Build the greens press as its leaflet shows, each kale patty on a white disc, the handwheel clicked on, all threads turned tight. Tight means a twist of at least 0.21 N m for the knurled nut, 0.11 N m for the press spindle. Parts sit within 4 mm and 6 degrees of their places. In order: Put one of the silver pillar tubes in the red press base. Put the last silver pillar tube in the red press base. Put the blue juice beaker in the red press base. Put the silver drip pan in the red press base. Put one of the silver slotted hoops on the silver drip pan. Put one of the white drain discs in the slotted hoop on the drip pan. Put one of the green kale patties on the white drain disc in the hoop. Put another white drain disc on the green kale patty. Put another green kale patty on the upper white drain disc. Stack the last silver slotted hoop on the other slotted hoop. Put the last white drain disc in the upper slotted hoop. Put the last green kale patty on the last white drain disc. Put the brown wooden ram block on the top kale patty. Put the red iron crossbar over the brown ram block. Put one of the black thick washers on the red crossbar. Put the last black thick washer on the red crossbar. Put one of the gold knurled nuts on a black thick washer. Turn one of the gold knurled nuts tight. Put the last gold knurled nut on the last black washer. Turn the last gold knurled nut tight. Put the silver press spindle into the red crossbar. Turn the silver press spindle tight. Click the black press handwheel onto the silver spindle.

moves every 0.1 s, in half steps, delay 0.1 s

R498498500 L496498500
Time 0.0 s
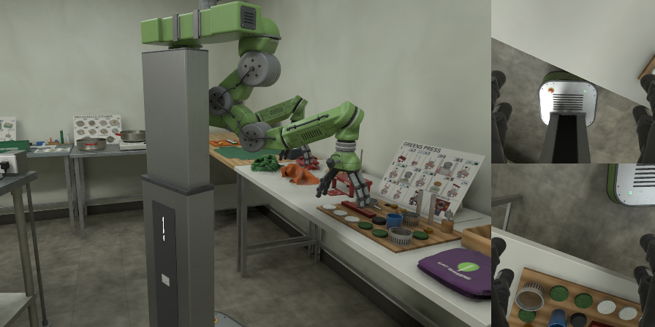C512 R579581518500600500429500570126t518426647i518574647m482574647r482426647e512538550 L563581660500600500571500430126t518574647i518426647m482426647r482574647e491533635

R500498498t500506500i500494500m500494500r500506500 L490498499
R503498496t500512500i500489500m500489500r500511500 L477496497
R507498495i500489500m500489500r500511500 L458492503500496500500
R509498495t500509499i500489499m500489499r500511499 L441488515500492500500
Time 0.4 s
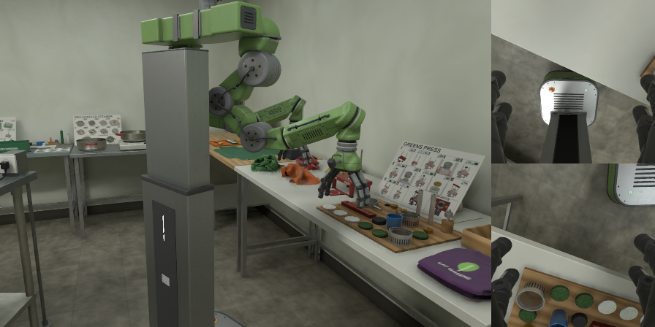C512 R580581517500600500429500570115t518435647i518566647m482566647r482434647e513538550 L560580659500600500571500430126t518574647i518426647m482426647r482574647e489534635

R511498493t500506500i500489500m500489500r500511500 L426490541500484500500
R517498490t500506500i500489500m500489500r500511500 L418492568500476500500
R521498489t500506500i500495500m500495500r500505500 L410492586500472500500
R525498487t500506500i500496500m500496500r500504500 L402492589500470502500
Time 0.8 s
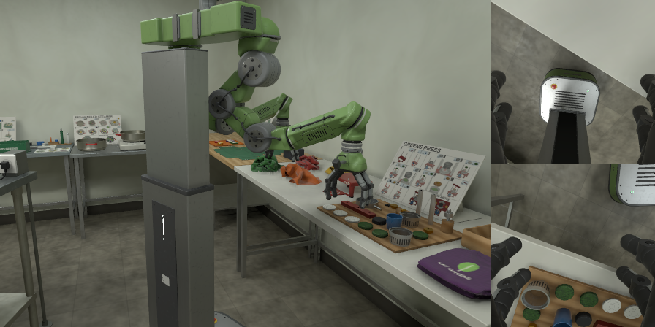C512 R584581515500600500429500570094t518443647i518553647m482553647r482447647e516538548 L545578669501600500580499440126t518574647i518426647m482426647r482574647e479536636

R528498484t500507500i500496500m500496500r500504500 L398492589500466502500
R532498482t500502501i500490500m500490500r500510500 L398492589500464502500
R536498482t500521499i500463494m500463494r500537494 L400492591500464502500
R540498479t500501500i500499500m500499500r500501500 L402490592500464502500
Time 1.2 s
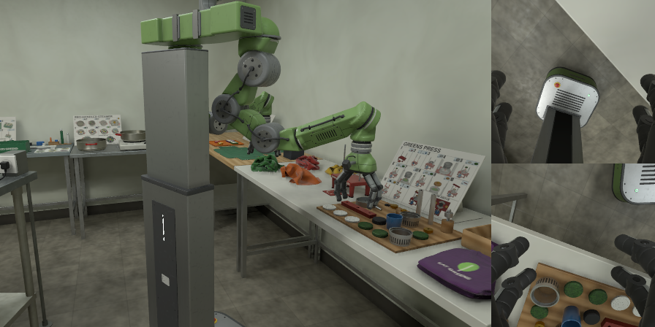C512 R590581512499600500429499570081t518449647i518546647m482546647r482454647e523538545 L525577687501600500592499460126t518574647i518426647m482426647r482574647e469536639

R544498479t500508499i500494500m500494500r500506500 L400492591500464502500
R544496481500502498500t500492500i500519502m500519502r500481502 L398490587500464502500e471486528
R542492485500506498500i500511500m500511500r500489500e523500489 L391492580500464502500e468484522
R539488489500508498500t500495500 L386490574502464502500
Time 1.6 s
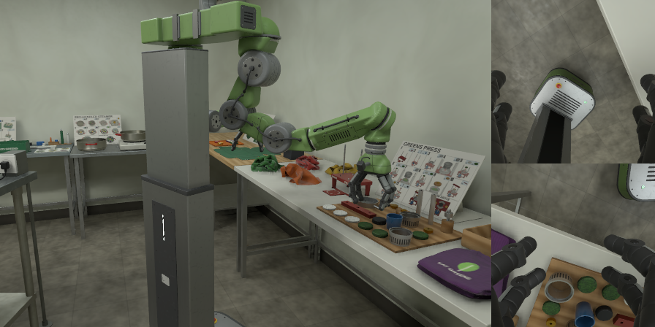C512 R600580508500600500429500571069t518456647i518541647m482541647r482459647e531537541 L504575705500600499599499485126t518574647i518426647m482426647r482574647e462535644

R539486493500510500500 L381492565502464502500
R540484495500510500500 L378490557502464500500
R537480504498514498500 L375490548500464500500
R532472514500520498500 L372492542500464502500
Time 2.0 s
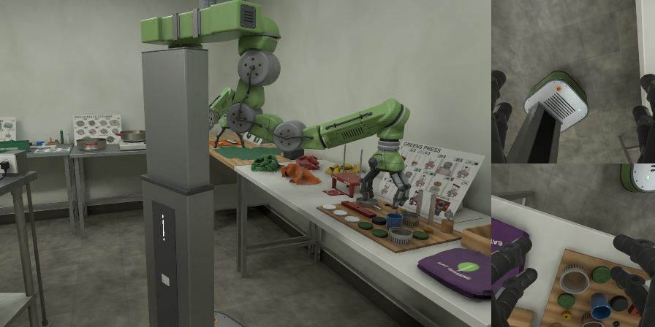C512 R608578507499600500435499576079t518452647i518547647m482547647r482453647e540535538 L480573718501600500599499511126t518574647i518426647m482426647r482574647e455533648

R531466520500522498500 L369492534500464502500
R529466523500524500500 L368492526500464502500
R527466525500526500500 L367490516500464502500
R526464529500528500500 L366490506500466502500
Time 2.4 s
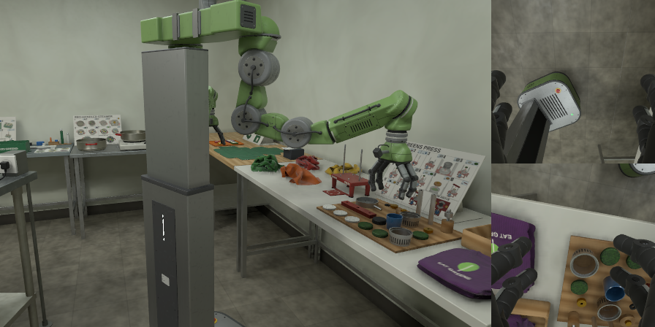C512 R615572512500600500448500585079t518452647i518548647m482548647r482452647e545532537 L453572724501600500593499536126t518574647i518426647m482426647r482574647e447531651

R524462531500528500500 L367490496500464502500
R522462534500528500500 L366490490500464502500
R522462532500528498500 L367490482500464502500
R522464530500528498500 L370492474500464502500
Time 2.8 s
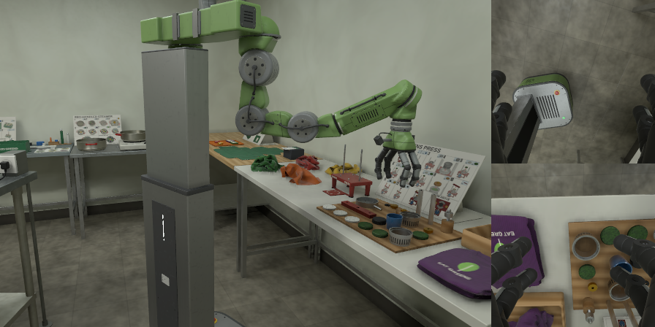C512 R620564519500600500466500594079t518452647i518548647m482548647r482452647e550528539 L426570723501600500581499559126t518574647i518426647m482426647r482574647e439530651

R520464530502526500500 L371492463500464502500
R520466528502526500500 L374492457500466502500
R520468528500524500500 L377490449500466502500
R519470524500524500500 L380490442500464502500
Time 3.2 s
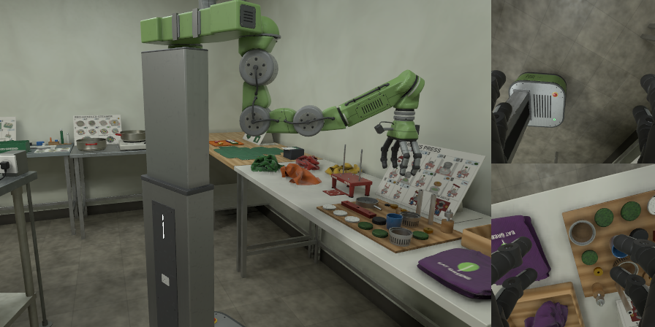C512 R625557525500600500485500599079t518452647i518548647m482548647r482452647e554523540 L400568716501600500564499577126t518574647i518426647m482426647r482574647e430529649

R517470522500520500500 L385490433500464502500
R515474520502518500500 L388492425498464502500
R512478519502518500500 L395492418498464500500
R512478517500516498500 L401490415498464500500
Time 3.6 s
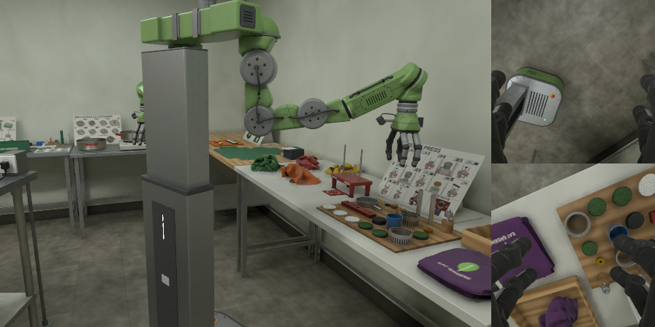C512 R628551530500600500499500600079t518452647i518548647m482548647r482452647e557517542 L376566701500600500542500591126t518574647i518426647m482426647r482574647e423528645

R510482513500514500500 L413490418500468502500
R507484511500512500500 L428492424500472502500
R507488509500510500500 L446496436498478500500
R507488509500508498500 L459496449498484500500
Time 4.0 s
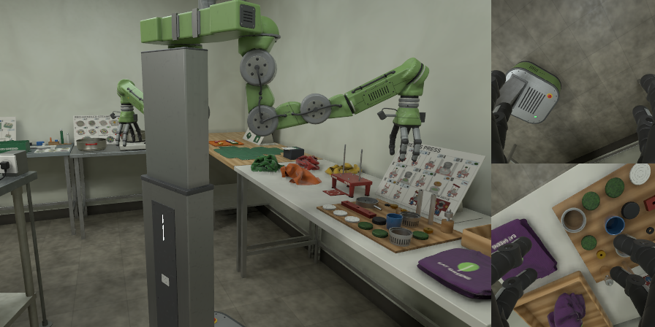C512 R630548533500600500509500600079t518452647i518548647m482548647r482452647e559514543 L360565685500600501520499598126t518574647i518426647m482426647r482574647e417526640

R505492507500506500500 L474498469498490502500
L488498485
R500498500
L500500500500500500500
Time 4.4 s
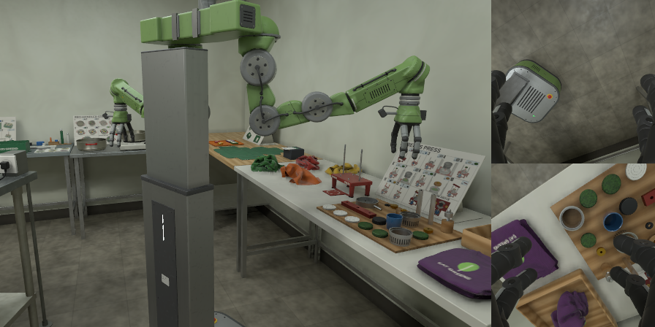C512 R631547534500600500513500599079t518452647i518548647m482548647r482452647e560512543 L355564679500600500514500599126t518574647i518426647m482426647r482574647e416526638

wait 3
R498498496 L498500498
hold
hold
Re498500500 Le498502502
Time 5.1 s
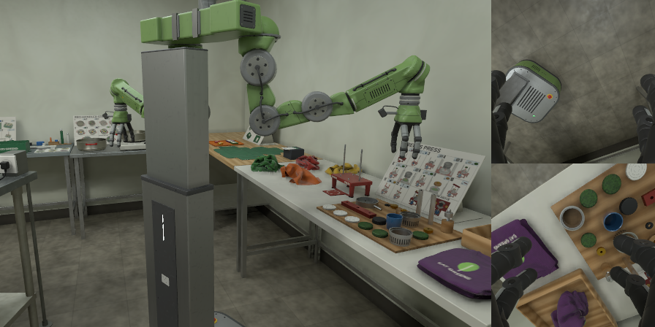C512 R631547534500600500513500599079t518452647i518548647m482548647r482452647e560512543 L355564679500600500514500599126t518574647i518426647m482426647r482574647e416526638

R498506500e498506500 L498504500e498508502
R498520498e498520500 L498518500e498522500
R498536498e498536500 L498538498e500536500
R500546498e498546500 L500550498e500546500
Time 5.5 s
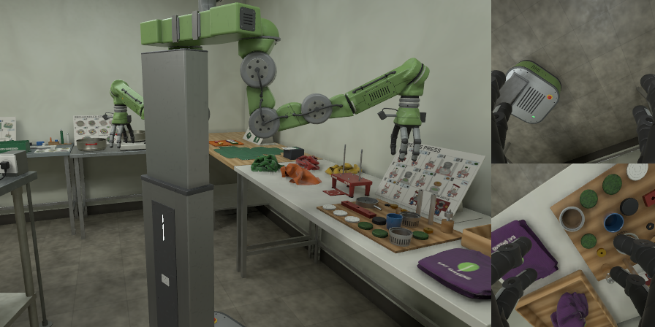C512 R631550534500600500513500599079t518452647i518548647m482548647r482452647e560514543 L355567679500600500514500599126t518574647i518426647m482426647r482574647e415528638

R500548500e500548500 L500550498e500548500
R500542500e500544500 L500542500e500544500
R498526500e500530498 L498526500e498530502
Re500514500
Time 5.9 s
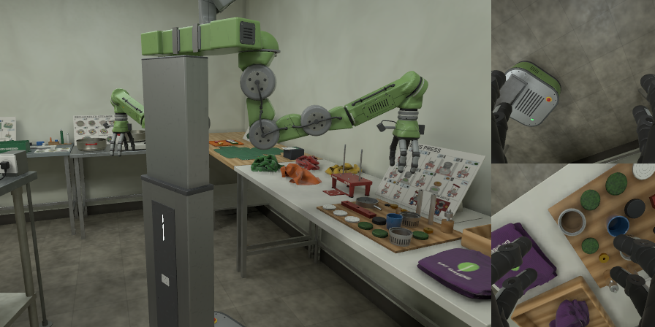C512 R631559534500600500513500599079t518452647i518548647m482548647r482452647e560523543 L355576679500600500514500599126t518574647i518426647m482426647r482574647e415537638

L498500498
hold
R500500498
hold
B503500501
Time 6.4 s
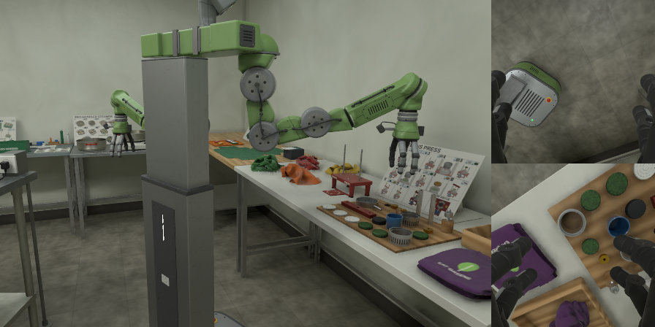C512 R631559534500600500513500599079t518452647i518548647m482548647r482452647e560525543 L355577679500600500514500599126t518574647i518426647m482426647r482574647e415539638

B511500503
B524500506
R503502506500500500500 B538500510
B548500513
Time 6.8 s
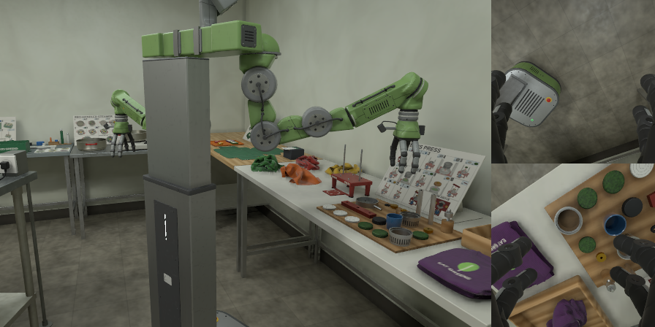C512 R633559537500600500512500599079t518452647i518548647m482548647r482452647e564525547 L356577680500600501514499599126t518574647i518426647m482426647r482574647e418539641

B553499514
R507502505 B554499514
B551500513
B542500511
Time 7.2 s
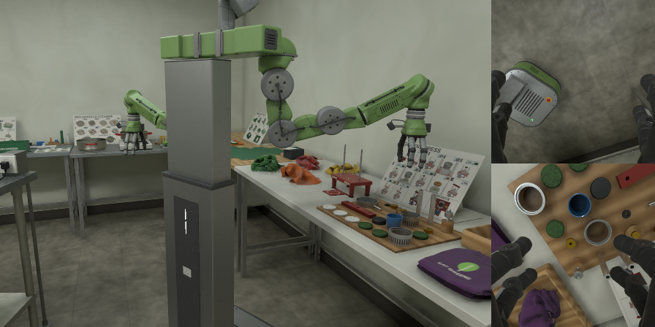C512 R651560560500600500508500600079t518452647i518548647m482548647r482452647e579525566 L369577693500600500510500600126t518574647i518426647m482426647r482574647e430539654

B530500508
B517500505
hold
hold
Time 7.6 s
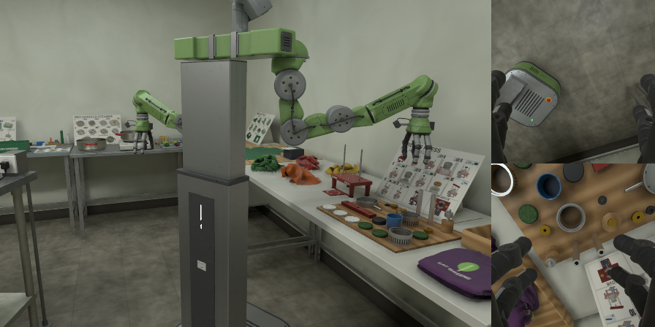C512 R661560575500600500506500600079t518452647i518548647m482548647r482452647e588524578 L375577700500600500507500600126t518574647i518426647m482426647r482574647e437539663

hold
hold
hold
hold
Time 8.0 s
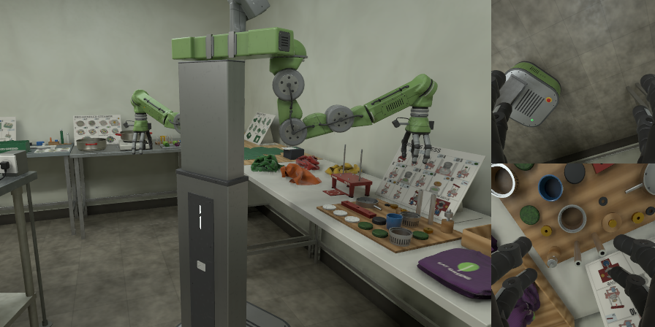C512 R659559573500600500506500600079t518452647i518548647m482548647r482452647e588525578 L374577699500600500507500600126t518574647i518426647m482426647r482574647e437539663

hold
hold
L498500496
hold
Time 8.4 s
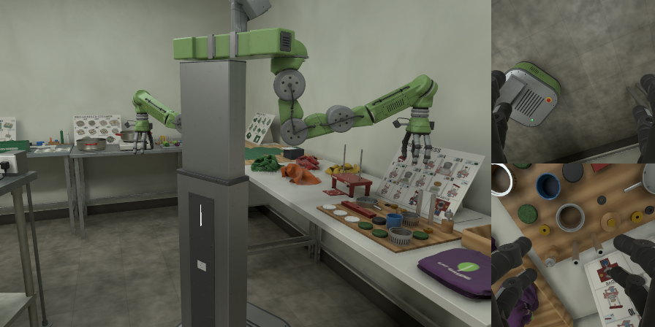C512 R660559575500600500506500600079t518452647i518548647m482548647r482452647e589525579 L375577700500600500507500600126t518574647i518426647m482426647r482574647e437539663

R500500498t500503500i500497500m500497500r500503500
R508508499t500509500i500492500m500492500r500508500
R518518500t500512500i500488500m500488500r500512500
R534532498500502500500t500510500i500488500m500488500r500512500e526512499
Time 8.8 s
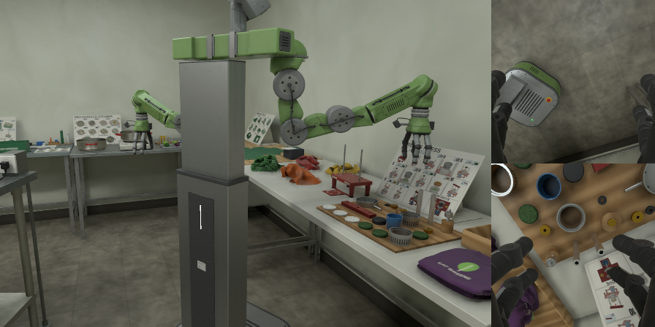C512 R661560574500600500506500600074t518455647i518545647m482545647r482455647e589525579 L374577699500600500507500600126t518574647i518426647m482426647r482574647e437539663

R548544498t500511500i500488500m500488500r500512500e536512498
R564560496500504500500t500501500i500498500m500498500r500502500
R576570497500504498500t500514497i500480496m500480496r500520496
R578572497t500503500i500498500m500498500r500502500e558516497
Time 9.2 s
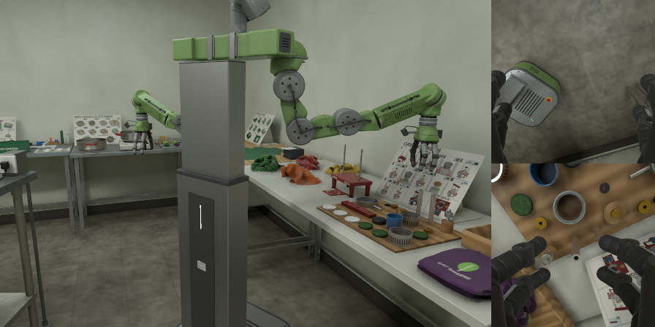C512 R670569574499600500507500600049t518467647i518533647m482533647r482467647e597528578 L374577700500600500507500600126t518574647i518426647m482426647r482574647e437539663

R570570497500502496500t500505500i500496500m500496500r500504500
R552562500502504496500t500513497i500483495m500483495r500517495
R532554500t500501501i500501501m500501501r500499501
R516540498t500498501
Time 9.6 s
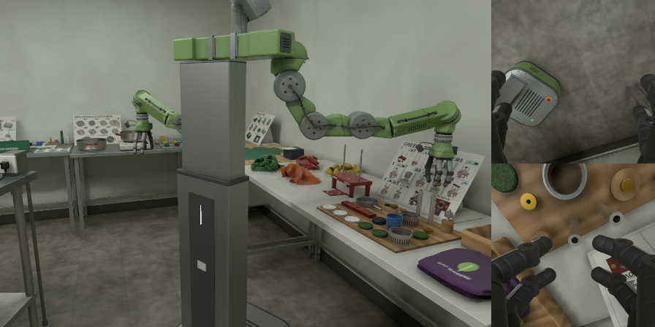C512 R684583574499600500509500600034t518475646i518524646m482524646r482476646e609530578 L375577700500600500507500600126t518574647i518426647m482426647r482574647e437539663

R506526499i500510503m500510503r500490503
R502512498
Rt500499500
hold
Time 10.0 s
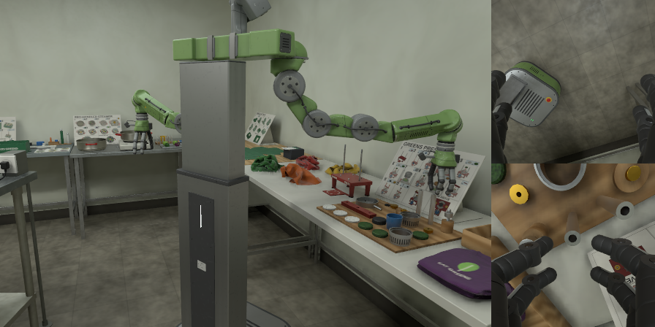C512 R687590574500600500510500600037t518473647i518526647m482526647r482474647e610532578 L375577699500600500507500600126t518574647i518426647m482426647r482574647e437539663

hold
R498522500t500506500i500495500m500495500r500505500
R498544500498500500500
R498560500t500506500i500495500m500495500r500505500
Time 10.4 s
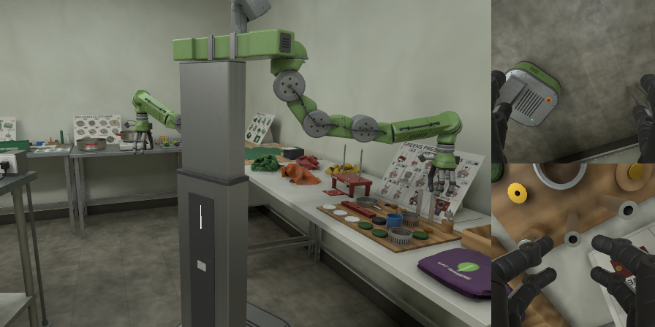C512 R687593574500600500510500600033t518476647i518525647m482525647r482475647e610533578 L375577700500600500507500600126t518574647i518426647m482426647r482574647e437539663

R500556500500500500500t500506500i500495500m500495500r500505500
R498542498t500506500i500495500m500495500r500505500
R498524498t500506500i500495500m500495500r500505500
Rt500506500i500495500m500495500r500505500
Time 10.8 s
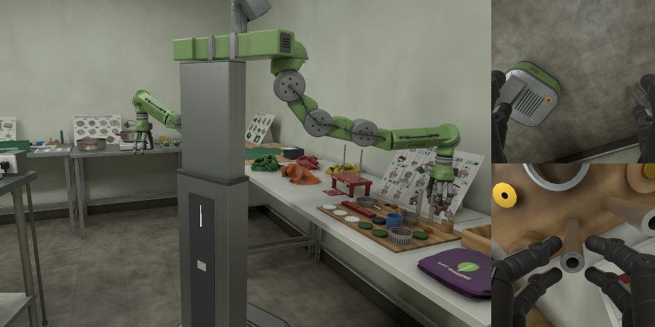C512 R687603574499600500510500600020t518483647i518519647m482519647r482481647e610537578 L375577700500600500507500600126t518574647i518426647m482426647r482574647e437539663

Rt500506500i500495500m500495500r500505500
Rt500506500i500495500m500495500r500505500
Rt500500499i500499500m500495500r500505500
Ri500499499m500495500r500505500
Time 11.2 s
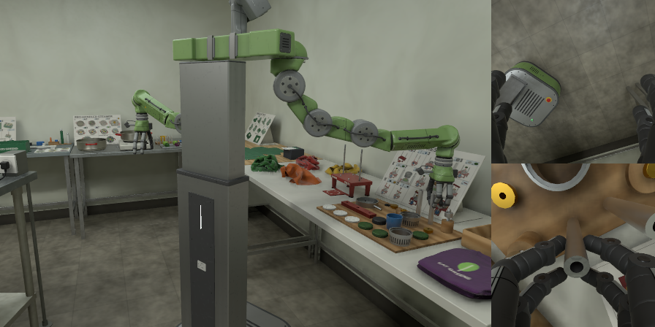C512 R687604574500600500510500600013t518488648i518517648m482514647r482486647e610538578 L375577700500600500507500600126t518574647i518426647m482426647r482574647e437539663

Rm500495500r500505500
Rm500494500r500506500
Rm500494500r500506500
Rt500506498i500491497m500492496r500508496
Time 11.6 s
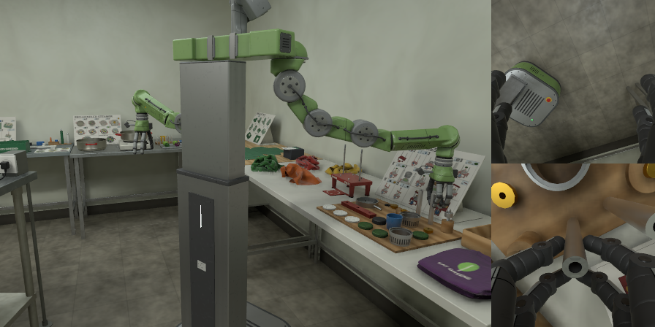C512 R687604574500600500510500600015t518486647i518517647m482508647r482492647e610538578 L375577699500600500507500600126t518574647i518426647m482426647r482574647e437539663

Rt500517492i500474488m500477486r500523486
Rt500527485i500461477m500465474r500535474
Rt500529482i500459473m500463471r500537471
Rt500529483i500459473m500463472r500537472
